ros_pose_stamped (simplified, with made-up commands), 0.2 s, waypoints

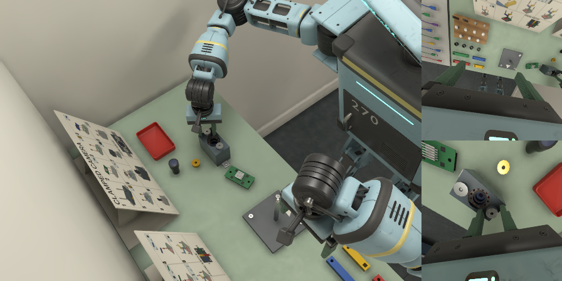R 399 -410 94, 0 0 -100, 81 -58 0, 36. L 485 116 405, 0 0 -100, 0 -100 0, 110. Base. Camera 761 294 1208, -26 -50 -83, -81 58 -9
right_pose: {position: {x: 0.3990, y: -0.4097, z: 0.0942}, orientation: {x: 0.890, y: 0.456, z: -0.001, w: 0.001}}
right_gripper: {position: 0.0357}
left_pose: {position: {x: 0.4852, y: 0.1161, z: 0.4054}, orientation: {x: -1.000, y: -0.001, z: -0.002, w: 0.001}}
left_gripper: {position: 0.1100}
base: {forward: 0.0000, left: 0.0000, turn_left: 0.000}

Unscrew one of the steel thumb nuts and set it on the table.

right_pose: {position: {x: 0.3987, y: -0.4096, z: 0.0941}, orientation: {x: 0.895, y: 0.446, z: -0.001, w: 0.001}}
right_gripper: {position: 0.0117}
left_pose: {position: {x: 0.4852, y: 0.1161, z: 0.4053}, orientation: {x: -1.000, y: -0.001, z: -0.002, w: 0.001}}
base: {forward: -0.0001, left: 0.0000, turn_left: 0.000}
